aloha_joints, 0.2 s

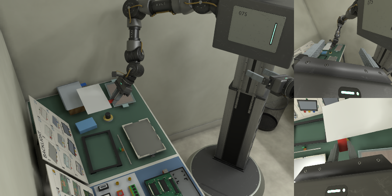R joints 22 77 -78 103 5 -46 -68, 398 -591 122, 54 -36 -76, -56 -83 0, 27. L joints 42 40 -23 126 -60 38 -129, 358 93 538, -35 -93 -9, -87 35 -35, 110. Torso joints 941. Base. Camera 1396 245 1244, -64 -40 -65, -52 85 -1
[0.739, 0.696, -0.406, 2.205, -1.050, 0.663, -2.260, 1.00, 0.376, 1.342, -1.369, 1.793, 0.079, -0.808, -1.182, 0.24, 0.941, 0.000, 0.000, 0.000]

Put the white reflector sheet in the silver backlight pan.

[0.739, 0.697, -0.406, 2.205, -1.050, 0.663, -2.260, 1.00, 0.378, 1.268, -1.362, 1.888, 0.098, -0.972, -1.224, 0.00, 0.941, 0.000, 0.000, -0.001]
